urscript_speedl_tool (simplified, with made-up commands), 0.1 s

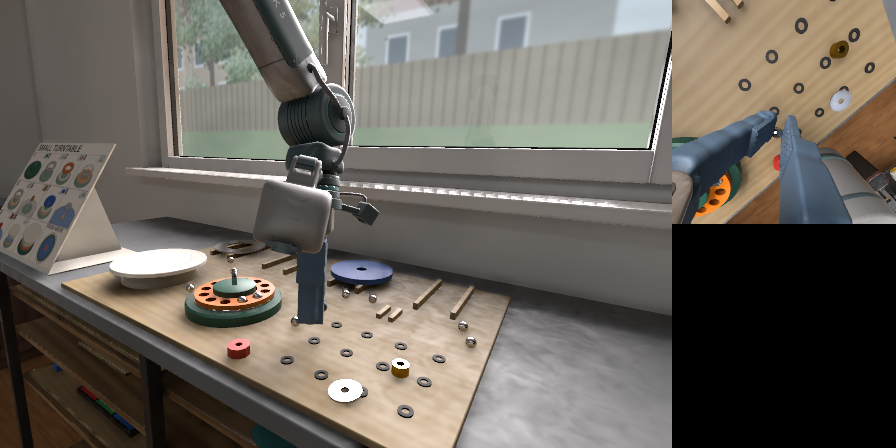R -26 198 416, 0 98 -19, -4 -19 -98, 11. Camera 251, 1 19 98, 100 -3 0

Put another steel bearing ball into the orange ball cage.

speedl(in_tool([-0.210, -0.079, -0.034, 0.16, 0.00, 0.00]), a=5)
rq_move(231)
